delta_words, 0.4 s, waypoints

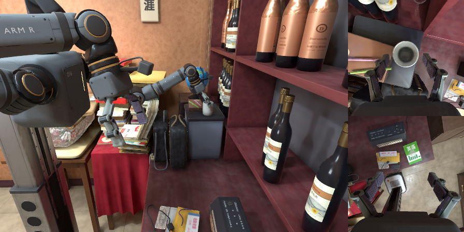R -92 215 408, 32 94 -11, -28 -1 -96, 106. L 192 392 1131, 47 87 13, 28 0 -96, 84. Camera 764, 0 39 92, 100 0 0

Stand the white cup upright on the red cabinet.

R left 1 L right 15 down 27 away 5 tipaway 1 tipright 1 open 1
